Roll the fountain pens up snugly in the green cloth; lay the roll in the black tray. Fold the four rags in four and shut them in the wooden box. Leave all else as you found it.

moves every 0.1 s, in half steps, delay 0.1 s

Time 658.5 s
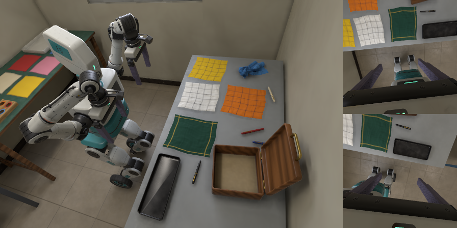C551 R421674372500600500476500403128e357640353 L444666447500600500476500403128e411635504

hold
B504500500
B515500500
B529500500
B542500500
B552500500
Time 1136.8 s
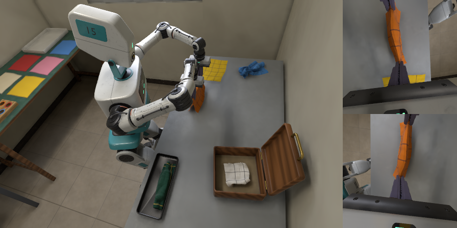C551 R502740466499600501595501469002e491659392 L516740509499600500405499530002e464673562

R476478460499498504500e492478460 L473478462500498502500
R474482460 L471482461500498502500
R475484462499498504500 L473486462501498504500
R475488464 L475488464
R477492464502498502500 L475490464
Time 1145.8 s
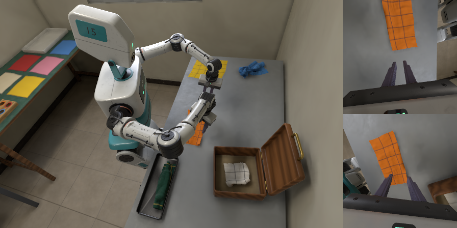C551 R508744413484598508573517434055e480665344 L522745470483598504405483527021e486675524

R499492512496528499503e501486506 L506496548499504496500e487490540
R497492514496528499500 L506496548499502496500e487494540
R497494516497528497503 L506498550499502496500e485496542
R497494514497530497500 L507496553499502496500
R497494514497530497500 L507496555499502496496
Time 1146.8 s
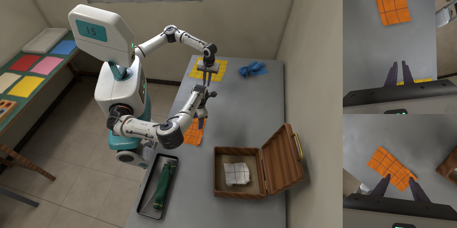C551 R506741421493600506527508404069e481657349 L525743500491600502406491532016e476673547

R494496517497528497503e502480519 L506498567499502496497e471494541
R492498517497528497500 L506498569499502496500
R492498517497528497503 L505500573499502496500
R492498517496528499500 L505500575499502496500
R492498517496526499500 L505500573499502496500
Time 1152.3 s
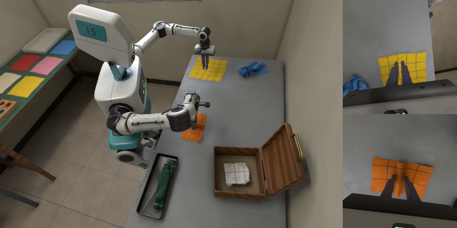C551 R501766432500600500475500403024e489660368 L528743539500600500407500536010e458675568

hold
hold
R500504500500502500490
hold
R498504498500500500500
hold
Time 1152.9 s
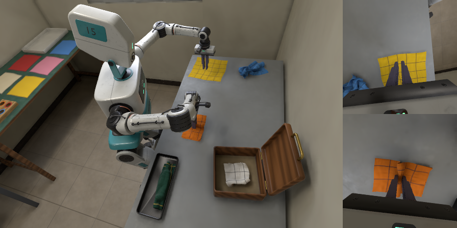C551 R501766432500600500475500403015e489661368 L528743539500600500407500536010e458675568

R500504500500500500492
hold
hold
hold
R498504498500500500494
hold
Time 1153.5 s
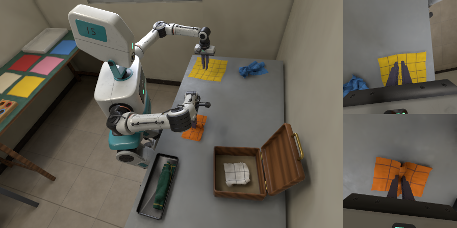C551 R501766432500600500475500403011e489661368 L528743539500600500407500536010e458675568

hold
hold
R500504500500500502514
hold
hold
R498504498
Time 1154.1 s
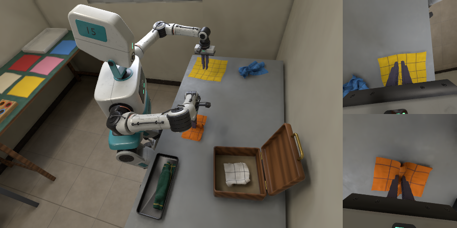C551 R501766432500600500475500403021e489661368 L528743539500600500407500536010e458675568

hold
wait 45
R498504498498500500515
hold
R498504498500500500500
hold
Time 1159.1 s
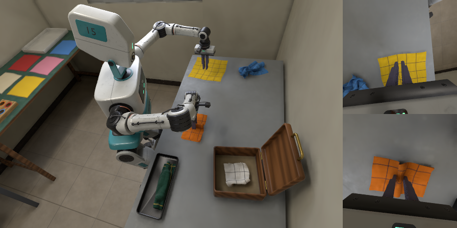C551 R501766432500600500475500403033e489661368 L528743539500600500407500536010e458675568

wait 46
R500504498500500500516
hold
hold
hold
hold
hold
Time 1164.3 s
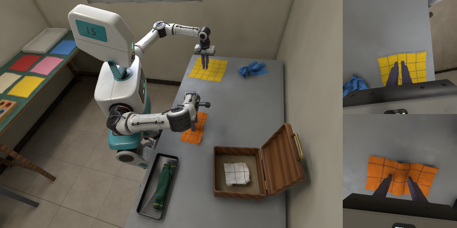C551 R501766432500600500475500403056e489661368 L528743539500600500407500536010e458675568

R498502500
R498498500
R498496498
R499496496
R499498494
R499502494
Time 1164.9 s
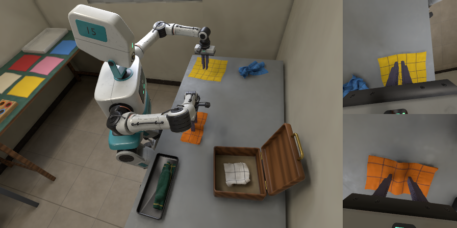C551 R501765431500600500475500403056e489660367 L528743539500600500407500536010e458675568

R499504496
R500506498
R500506500
hold
R500504500500500500490
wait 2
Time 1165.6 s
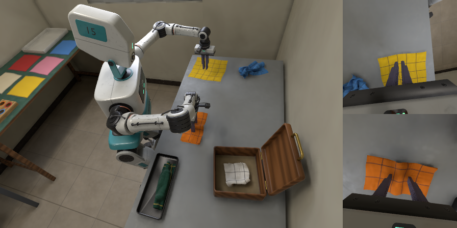C551 R501766431500600500475500403056e489661367 L528743539500600500407500536010e458675568

hold
hold
hold
R500504500500500500492
hold
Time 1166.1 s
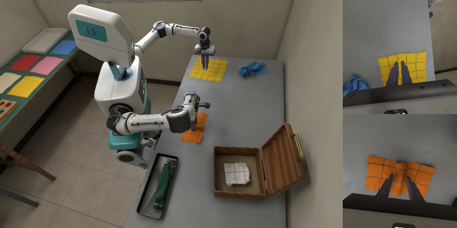C551 R501766431500600500475500403038e489661367 L528743539500600500407500536010e458675568

hold
hold
R500504500500500502492
hold
R500504500500500500500
hold
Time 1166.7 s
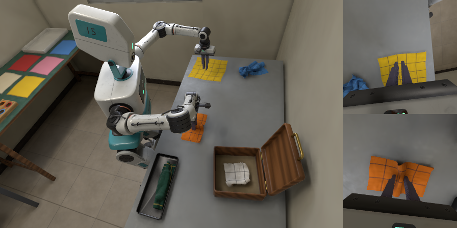C551 R501766431500600500475500403030e489661367 L528743539500600500407500536010e458675568

hold
R500504500500500500490
hold
hold
hold
R500504500500500500492
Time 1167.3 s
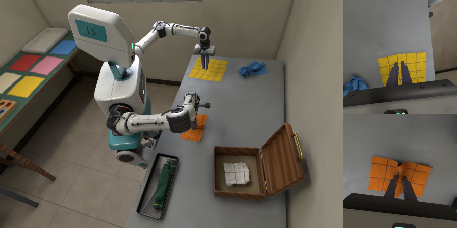C551 R501766431500600500475500403021e489661367 L528743539500600500407500536010e458675568

hold
R498504498500500500493
hold
hold
R500504500500500502494
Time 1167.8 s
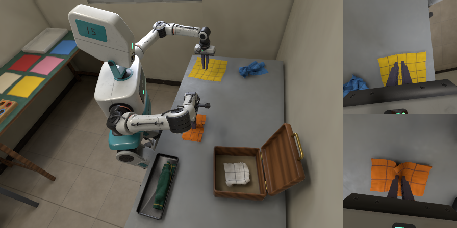C551 R501766431500600500475500403011e489661367 L528743539500600500407500536010e458675568

R500504500500500502494
R500504500500500500495
R500504500500500500495
R500504500500500500495
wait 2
R500504500500500500510
R500502500500500500515
hold
R498500500
R497498497
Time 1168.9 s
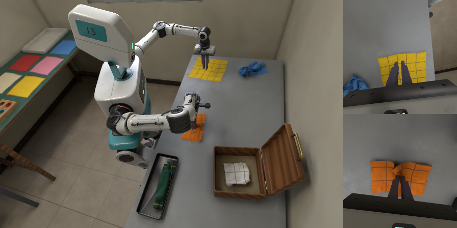C551 R501766431500600500475500403009e489661366 L528743539500600500407500536010e458675568

R495498497
R495502497
R496504499
R498504500
R498504500
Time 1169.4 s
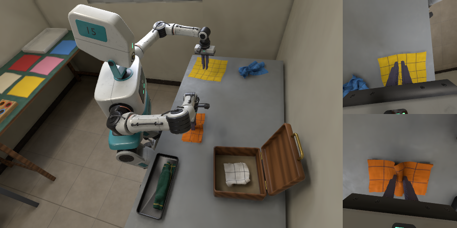C551 R500766430500600500475500403024e489660366 L528743539500600500407500536010e458675568

R498504500500500500492
hold
hold
hold
hold
R500504500
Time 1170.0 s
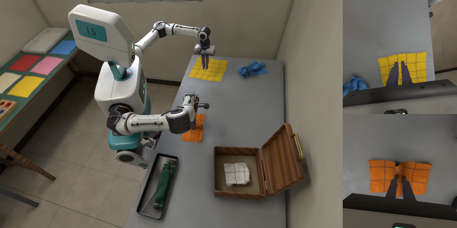C551 R499766430500600500475500403016e489660366 L528743539500600500407500536010e458675568

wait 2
R500504500500500500493
hold
R500504500500500500494
R500504500500500502494
R500502500500500502495
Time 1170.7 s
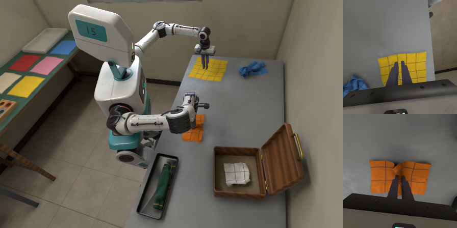C551 R500766430500600500475501403011e489660366 L528743539500600500407500536010e458675568

R500502500500500500495
R500502500500500500495
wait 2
R500502500500500500510
R500498500500500500518
R500496500
R500492500500500500526
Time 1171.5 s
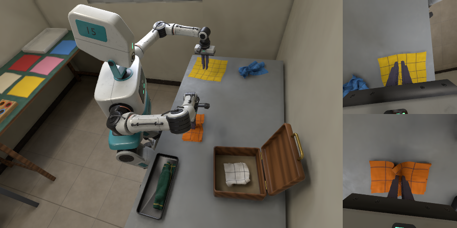C551 R499766430500600500475500403019e489661366 L528743539500600500407500536010e458675568

R500486500
R500482500500500500514e494482499
R500480500
R500480500500500500510
R500482500
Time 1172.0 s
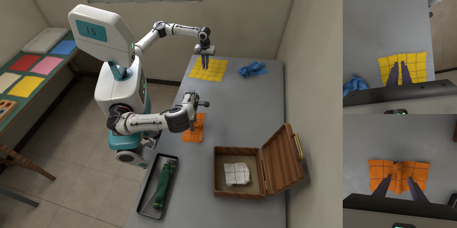C551 R499762430500600500475500403060e488658366 L528743539500600500407500536010e458675568

R500486500
R500492500
hold
hold
R501510504500494500485
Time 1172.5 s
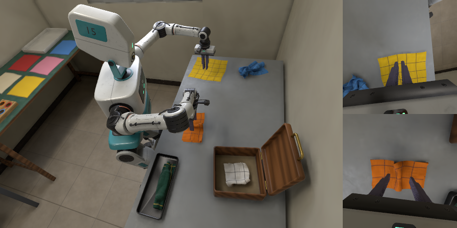C551 R499759430500600500475500403070e487656365 L528743539500600500407500536010e458675568

R503518507500488500476
R501520504500488500500
R500520502500490500474
R500520500
R500518500
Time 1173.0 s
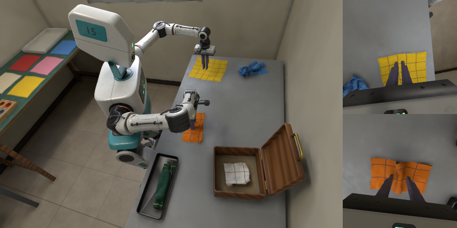C551 R500763431500600500483500401044e488659366 L528743539500600500407500536010e458675568

R500514500
R500510500
R500506500
R500504500500498500516
hold
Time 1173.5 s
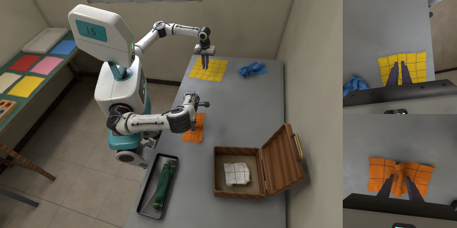C551 R500766431500600500483500401044e489661367 L528743539500600500407500536010e458675568

R500504500500500500500
hold
hold
hold
R500504500500500500516
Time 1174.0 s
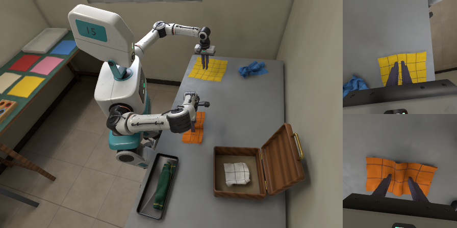C551 R500766431500600500484500401059e489661367 L528743539500600500407500536010e458675568

hold
hold
hold
R500504498500500500490
hold
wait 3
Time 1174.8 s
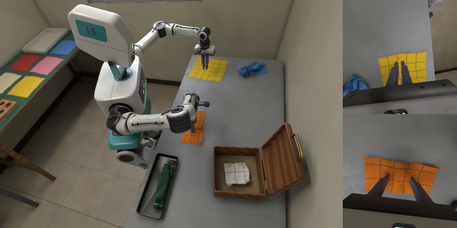C551 R500766431500600500484500401065e489661367 L528743539500600500407500536010e458675568

hold
R498504500500500500490
hold
hold
hold
R500504500500500500490
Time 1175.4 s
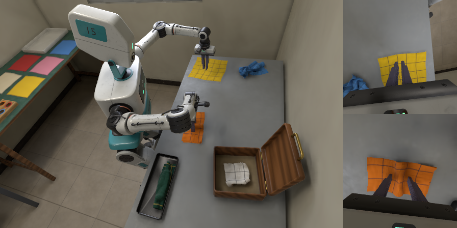C551 R500766431500600500484500401055e489661367 L528743539500600500407500536010e458675568

hold
hold
hold
R500504500500500500490
hold
hold
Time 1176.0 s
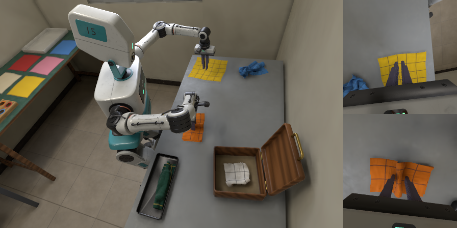C551 R500766431500600500484500401036e489661367 L528743539500600500407500536010e458675568

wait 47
R498504498500500500490
hold
hold
hold
R500504500
R500504500500500502497
hold
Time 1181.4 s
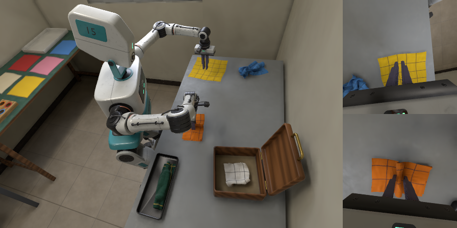C551 R500766431500600500484500401023e489661367 L528743539500600500407500536010e458675568

hold
hold
R498504500500500500492
hold
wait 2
R500504500500500500492
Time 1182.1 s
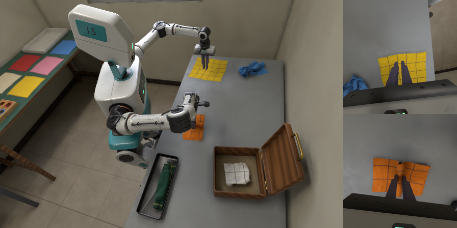C551 R500766431500600500484500401016e489661367 L528743539500600500407500536010e458675568

hold
R498504498
hold
R498504498500500500494
hold
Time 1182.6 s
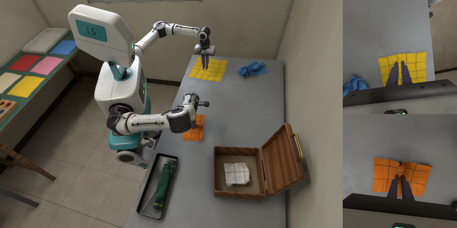C551 R500766431500600500484500401010e489661367 L528743539500600500407500536010e458675568

R500506498500500500495
R500506498500502502495
R498504498
hold
hold
hold
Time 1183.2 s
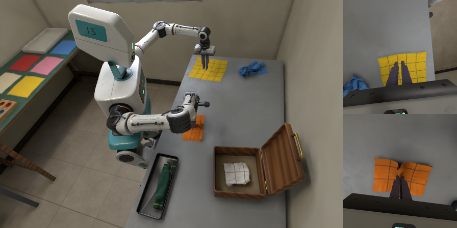C551 R500766431500600500483500401003e489661367 L528743539500600500407500536010e458675568

hold
R498502498 L503520503499498496503
R498498498 L507540508496496491500
R500494500 L508556510495494487500
R500488500 L510560510495494485497
R500484500 L509556508495496487500
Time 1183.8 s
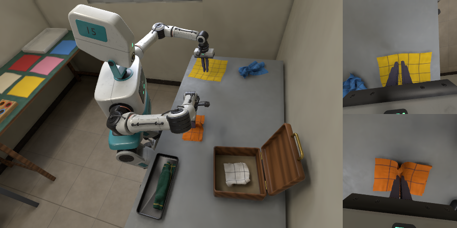C551 R500765431500600500483500401003e489661367 L529752541508600497406508533013e455678570

R500484500 L507548508496496489500
R500484500 L503540505
R500480498e494484501 L502532502498498498500
R502478498 L502524500
R502476500 L500520500500500500500
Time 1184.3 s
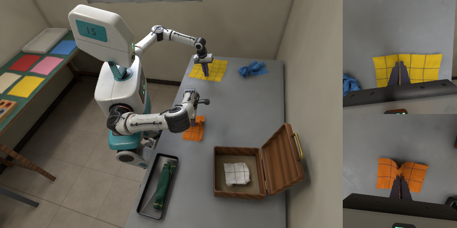C551 R500760431500600500483500401003e488658366 L530763542514599495406515530004e451683572

R502474500 L500514500e500496500
R502472500 L500508498
R502470498 L497504493
R504470499 L496504489
R506466499 L494504482
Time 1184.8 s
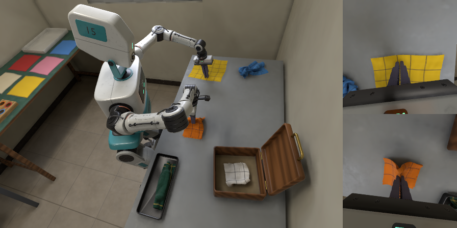C551 R500752431500600500483500401003e486654364 L530766542515599495406515530004e452683572

R507462497 L491504476
R509460496 L491504467
R511458496 L489504463
R509460496 L487504456
R511462496e489482496 L486504452
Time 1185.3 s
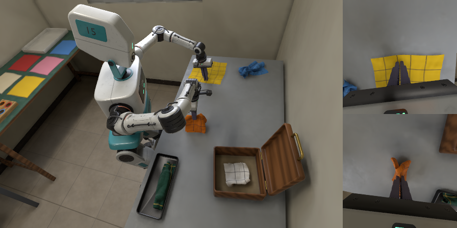C551 R503741430500600500483500401003e484651362 L528766534515599495406515530004e453684571

R513466495 L486504450
R514470493 L486504450
R514474493 L486504450
R514478491500498500500 L486504450e519496486
R519478490 L486504450e519492486
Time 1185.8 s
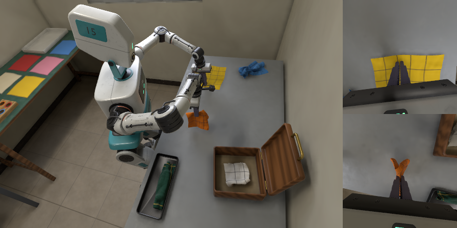C551 R506733428500600500484500401003e481647360 L525766520515599495406515530004e457684569

R521478488 L486504450e517496487
R522478484 L484504450
R525478481498498500500 L484504450
R527480477 L486504450
R527480477 L486504450
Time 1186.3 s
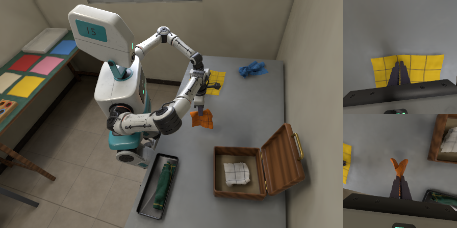C551 R512727424500600500485500401003e480647358 L522766507515599495406515530004e462683565

R528480475 L486504450
R528482473500498498500 L486504450
R531484472 L484504450
R531484472500498500500 L484504450
R531486472e497498495 L486504450
